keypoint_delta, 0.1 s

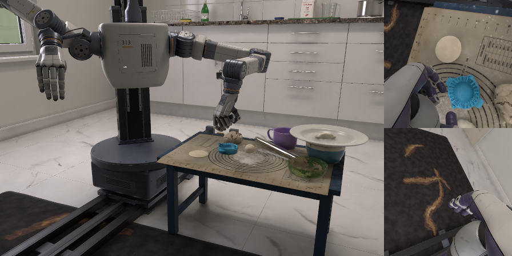R -392 160 957, 0 100 0, 31 0 -95, 96, tips 15 -12 123, 21 106 124, 4 106 125, -13 107 122, -28 104 102. L 146 337 1191, 42 88 21, 79 -47 40, 19, tips 16 -23 107, 17 -71 108, 6 -43 74, -10 -40 66, -21 -39 60. Camera 437, 0 27 96, 100 0 0

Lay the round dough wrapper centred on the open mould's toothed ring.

R500500500501500500500500500 L487507503477518489466510483t501500500i501504500m500499500r500500499l500500499
